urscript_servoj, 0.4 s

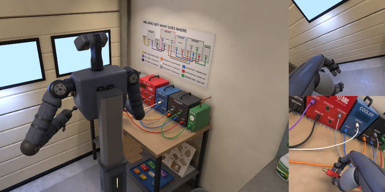R joints -1 15 -1 104 -18 -101 99, 421 -383 912, 15 7 -99, -15 -98 -9, 10, tips 14 33 124, 24 57 125, 6 59 124, -10 42 56, -22 42 51. L joints -26 40 -37 143 -29 -83 85, 290 200 987, 16 -11 -98, -87 -49 -9, 23, tips 15 -28 124, 23 -66 125, 6 -66 125, -10 -40 66, -21 -39 59. Torso joints 884. Base. Camera -1168 475 1938, 75 -50 -44, -54 -84 3
servoj([-0.0110, 0.2638, -0.0195, 1.8073, -0.3099, -1.7657, 1.7305]) # right
rq_move(229) # right
set_thumb([0.014, 0.033, 0.124]) # right
set_index([0.024, 0.057, 0.125]) # right
set_middle([0.006, 0.059, 0.124]) # right
set_ring([-0.010, 0.042, 0.056]) # right
set_little([-0.022, 0.042, 0.051]) # right
servoj([-0.4495, 0.6920, -0.6435, 2.5005, -0.5038, -1.4511, 1.4795]) # left
rq_move(193) # left
set_thumb([0.015, -0.028, 0.124]) # left
set_index([0.023, -0.066, 0.125]) # left
set_middle([0.006, -0.066, 0.125]) # left
set_ring([-0.010, -0.040, 0.066]) # left
set_little([-0.021, -0.039, 0.059]) # left
set_torso([0.884])
set_base([0.000, 0.000, 0.0000])

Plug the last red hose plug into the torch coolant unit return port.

servoj([0.0462, 0.2304, 0.1417, 1.8113, -0.2930, -1.9096, 1.8062]) # right
rq_move(255) # right
set_thumb([0.017, 0.053, 0.117]) # right
set_index([0.022, 0.047, 0.122]) # right
set_middle([0.005, 0.051, 0.121]) # right
set_ring([-0.010, 0.043, 0.056]) # right
set_little([-0.021, 0.041, 0.051]) # right
rq_move(192) # left
set_little([-0.022, -0.039, 0.059]) # left
set_base([0.000, 0.000, 0.0005])
